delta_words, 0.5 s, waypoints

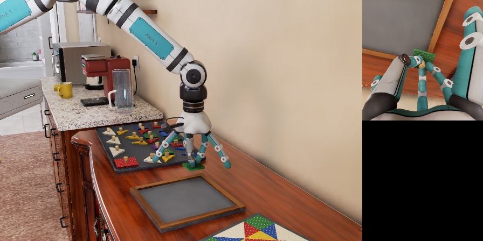R 30 424 1051, -1 100 0, 24 0 97, 10, tips 0 -13 147, 104 -34 137, 7 10 147, -8 11 147, -104 -33 136. Camera 499, 0 28 96, 100 1 0

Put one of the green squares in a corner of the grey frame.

R right 8 down 11 near 11 tipaway 0 close 10t500504498i500500500m498497498r503496498l499500499
